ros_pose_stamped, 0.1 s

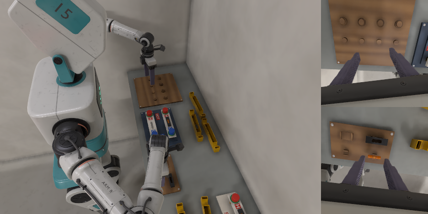R 326 -238 61, 0 0 -100, -3 -100 0, 51. L 411 374 109, 0 0 -100, 17 -99 0, 80. Base. Camera 232 -682 991, 15 67 -73, 97 -24 -2
right_pose: {position: {x: 0.3258, y: -0.2377, z: 0.0610}, orientation: {x: 1.000, y: -0.016, z: 0.000, w: 0.002}}
right_gripper: {position: 0.0509}
left_pose: {position: {x: 0.4113, y: 0.3741, z: 0.1086}, orientation: {x: -0.997, y: -0.083, z: -0.002, w: 0.002}}
left_gripper: {position: 0.0798}
base: {forward: 0.0000, left: 0.0000, turn_left: 0.000}

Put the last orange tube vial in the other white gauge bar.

right_pose: {position: {x: 0.3258, y: -0.2377, z: 0.0390}, orientation: {x: 1.000, y: -0.016, z: 0.000, w: 0.002}}
left_pose: {position: {x: 0.4113, y: 0.3742, z: 0.1085}, orientation: {x: -0.997, y: -0.083, z: -0.002, w: 0.002}}
